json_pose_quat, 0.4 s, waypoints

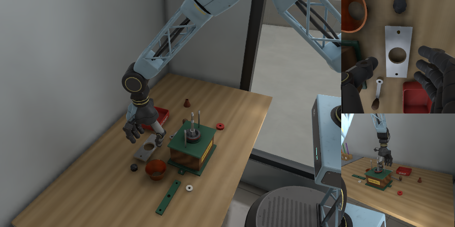R 752 159 71, 0 0 -100, 99 -14 0, 78, tips 0 -54 176, 30 47 178, 0 48 178, -30 48 178. Camera 366 763 767, 32 -70 -63, -93 -37 -6
{"arm": {"position": [0.752, 0.159, 0.071], "rotation": [0.002, -0.754, -0.657, 0.001], "gripper": 0.078, "thumb": [0.000, -0.054, 0.176], "index": [0.030, 0.047, 0.178], "middle": [0.000, 0.048, 0.178], "ring": [-0.030, 0.048, 0.178]}}

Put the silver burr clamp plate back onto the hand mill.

{"arm": {"position": [0.752, 0.158, 0.066], "rotation": [0.000, -0.754, -0.657, -0.002], "gripper": 0.076, "thumb": [0.000, -0.054, 0.175], "index": [0.030, 0.047, 0.177], "middle": [0.000, 0.046, 0.178], "ring": [-0.030, 0.046, 0.178]}}
